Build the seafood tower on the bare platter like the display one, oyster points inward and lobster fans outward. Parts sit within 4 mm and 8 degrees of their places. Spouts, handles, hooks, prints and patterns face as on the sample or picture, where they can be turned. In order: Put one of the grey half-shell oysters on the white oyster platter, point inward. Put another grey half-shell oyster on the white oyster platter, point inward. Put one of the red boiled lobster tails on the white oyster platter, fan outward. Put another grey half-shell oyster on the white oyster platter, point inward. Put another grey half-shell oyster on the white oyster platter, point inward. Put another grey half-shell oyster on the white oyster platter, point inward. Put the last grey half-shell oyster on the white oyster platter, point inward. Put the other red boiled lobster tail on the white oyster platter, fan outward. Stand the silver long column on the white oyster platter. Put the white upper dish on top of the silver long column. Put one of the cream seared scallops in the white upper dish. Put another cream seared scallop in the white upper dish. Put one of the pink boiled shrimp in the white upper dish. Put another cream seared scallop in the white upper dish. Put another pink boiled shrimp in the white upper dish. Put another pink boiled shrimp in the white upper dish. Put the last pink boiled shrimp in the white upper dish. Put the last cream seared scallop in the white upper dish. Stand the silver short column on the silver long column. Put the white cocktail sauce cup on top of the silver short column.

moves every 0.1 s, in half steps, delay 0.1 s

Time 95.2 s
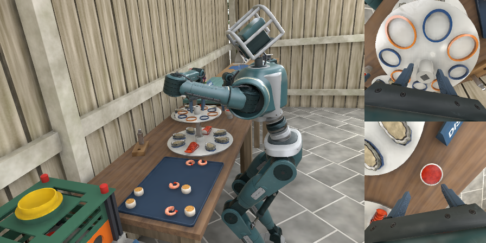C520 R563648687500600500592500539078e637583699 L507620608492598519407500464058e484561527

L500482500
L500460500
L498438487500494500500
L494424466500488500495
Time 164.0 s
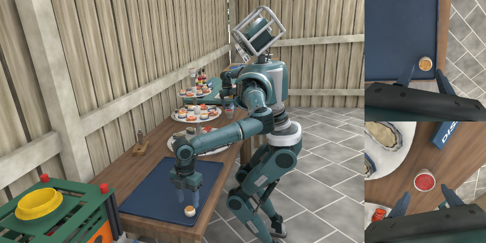C520 R565647694507599484592500539078e630586733 L490655451500600500580500440054e561589474

hold
hold
L501518503
L501538503
L501540503
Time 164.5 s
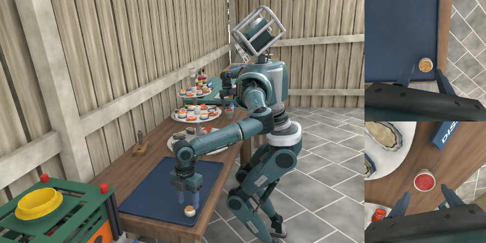C520 R565647694507599484592500539078e630586733 L490659451500600500580500440054e560589475

L500530500
L500516500
hold
hold
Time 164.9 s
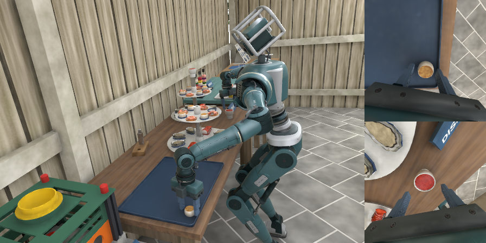C520 R565647694507599484592500539078e630586733 L490663451500600500580500440054e559589475

L500500500500500500482
hold
hold
hold
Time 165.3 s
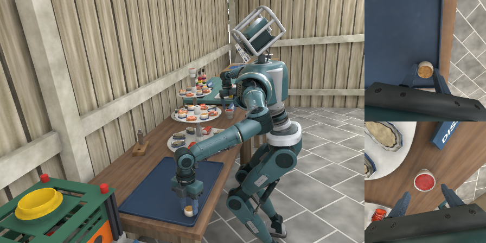C520 R565647694507599484592500539078e630586733 L490663451500600500580500440038e559589475

hold
hold
L503486509500498500497
L505472523e522506499
L512460546500496500500
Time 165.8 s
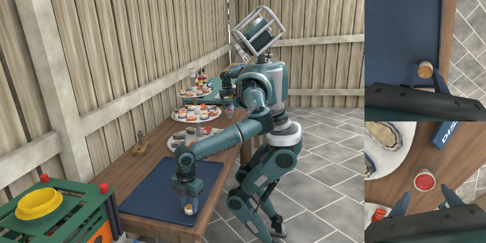C520 R565647694507599484592500539078e630586733 L491660454500600500580500440037e561590474

L516452571500494500500
L520450585500494500500
L522452592500494500500e536502499
L523456594500494500500e527508501
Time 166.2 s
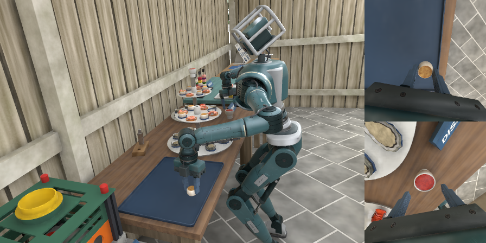C520 R565647694507599484592500539078e630586733 L495649471500600499583500444037e570590474

L521456596503494499500e515506501
L522458598503492499500e506500500
L522458598503492499500
L522460598501494498500
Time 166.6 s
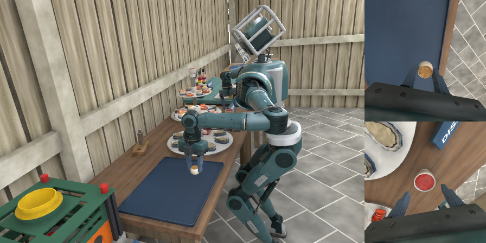C520 R565648694507599484592500539078e630586733 L499640493500600500586500449037e572590474

L522460598501494498500e479498499
L522462598503492499500e470502501
L522462600502492501500e461500502
L523462601503494499500e448494504
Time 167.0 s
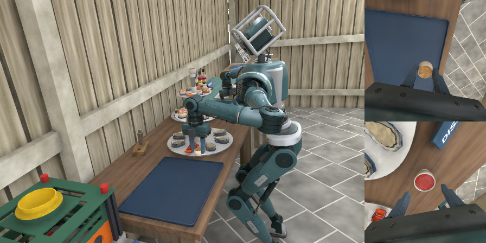C520 R565647694507599484592500539078e630585733 L504631515500600499589500454037e566590474

L522462598503494499500e437486506
L523462596501492498500e428486508
L523460596501492498500e415482516
L522460598500494500500
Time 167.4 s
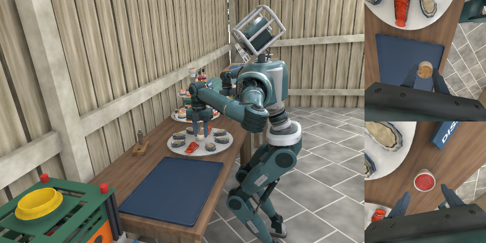C520 R565647694507599484592500539078e630586733 L508623533500600499591500458037e555587475

L524462599501494498500
L524462599503494499500
L522462598503492499500
L522462598503492499500
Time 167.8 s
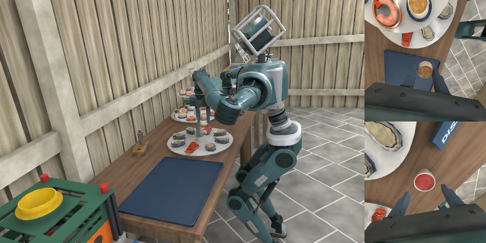C520 R565647694507599484592500539078e630586733 L514613558500600499593500463037e527578487

L523462596501492498500e409446583
L524464599500492500500e419438591
L526466599502494501500
R500500500498500499500 L526470599503494499500
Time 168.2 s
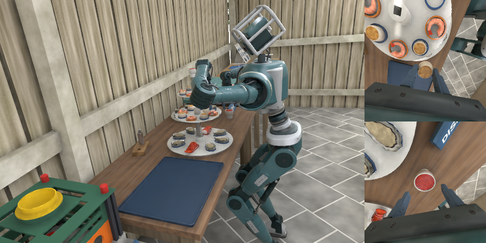C520 R565648694507599484592500539078e630586733 L519606580500600499595500468037e508566507

L525474601503492499500
L527482604500492500500
L525492601500492500500e475460614
L523518596502494501500e483476602
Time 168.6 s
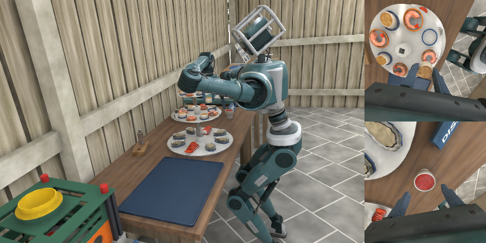C520 R565647694507598484592500539078e630586733 L525602602500600499596500474037e499556533

L521540583502494501500e485496588
L512550552e489512559
L505546523e491518522
L501528504503500499500e495514503
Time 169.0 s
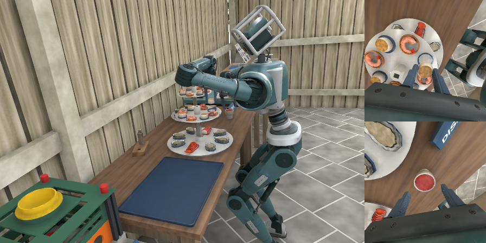C520 R565648694507598484592500539078e630586733 L528610615500600499597500477037e497556546

L500510500
hold
hold
hold
L499520502
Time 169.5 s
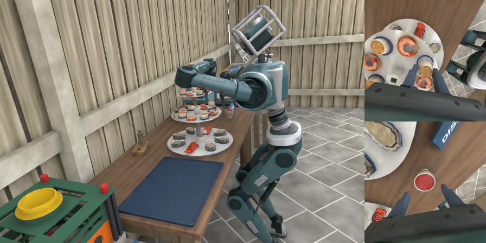C520 R565647694507598484592500539078e630586733 L528612615500600500597500477037e496558547

L499538502
L500536500
L500524500
L500512500
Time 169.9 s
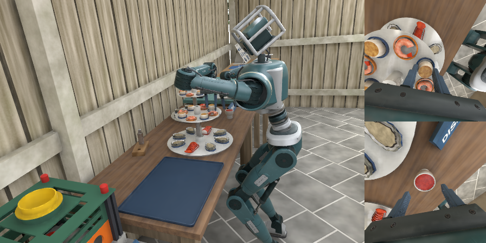C520 R565647694507598484592500539078e630586733 L528619615500600500597500476037e495562548

L500506500500500500512
hold
hold
hold
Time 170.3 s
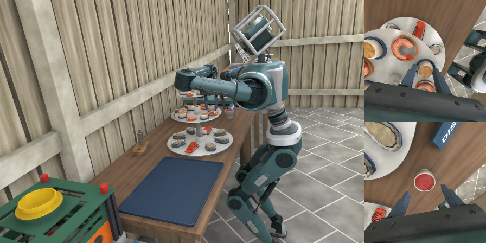C520 R565647694507598484592500539078e630586733 L528620615500600500597500477049e495562548

hold
hold
L496478501
L488454498500504500500
L465438497497514501500
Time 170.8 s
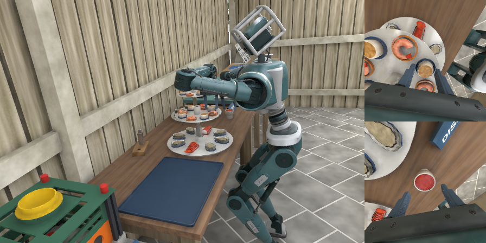C520 R565647694507598484592500539078e630586733 L527617615500600500597500476049e496560547

L439434494496524501500
L420450492496530501500
L408472491495534503500e501504479
L406490490494536504500e499508485
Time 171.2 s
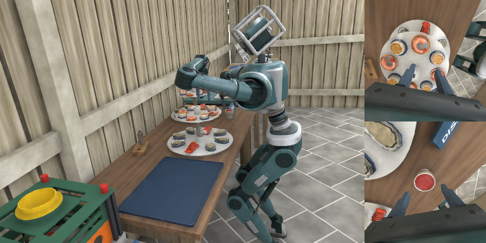C520 R565647694507598484592500539078e630586733 L516605614500600498592499461049e496559543

L404500489496538505500e496518488
L404510491496538505500e495520490
L404514491496538505500e496518494
L406518492496538505500e496516499
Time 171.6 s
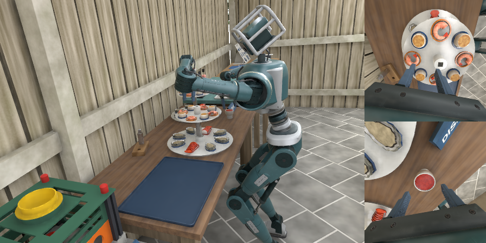C520 R565647694507598484592500539078e630586733 L492605611496600495575500434049e496563540

L406520492496536505500
L404522491496536505500
L403524493498538506500
L403526493497538508500
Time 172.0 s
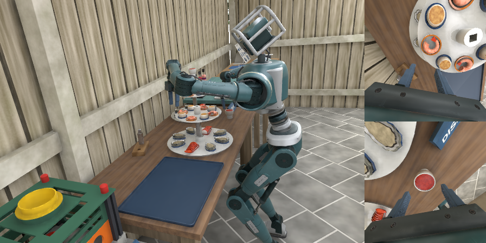C520 R565647694507598484592500539078e630586733 L470610609491599494554499416049e494567541

L405528494497538508500
L404530496498538506500
L404532496500538506500
L403534495499538508500
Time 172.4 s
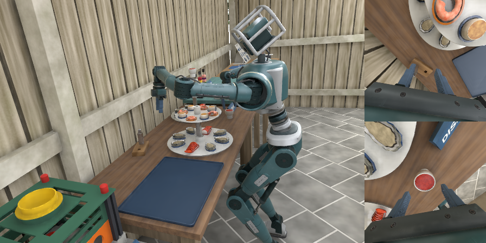C520 R565647694507598484592500539078e630586733 L449616607486599495528499404049e493572545

L404538496499536508500
L406544496500536506500
L413550496502534507500
L439550501502524507500
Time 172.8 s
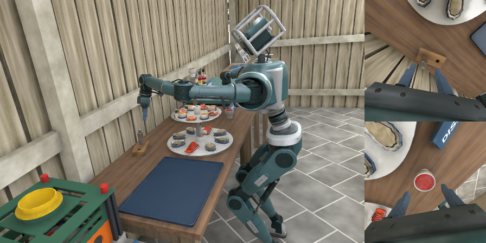C520 R565647694507598484592500539078e630586733 L428626605482598499501500400049e492577554

L465542503501514504500
L484524503
L495508503499502502500
L497500501
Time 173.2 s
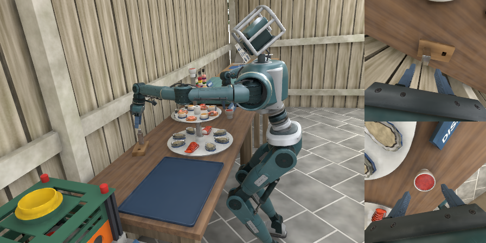C520 R565647694507598484592500539078e630586733 L422633604480598502491500400049e492581558

hold
hold
hold
L502520501502496501500
L504544501502492501500
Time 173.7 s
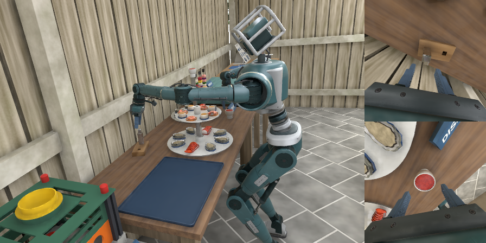C520 R565647694507598484592500539078e630586733 L421633605479598502492500400049e492581557

L502568501
L502580501
L500566500
L500540500
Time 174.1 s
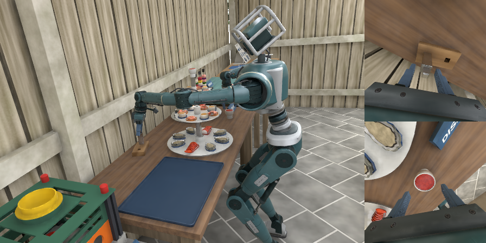C520 R565647694507598484592500539078e630586733 L422649605479598501495500400049e492589558

L500518500
hold
hold
L500500500500500500460
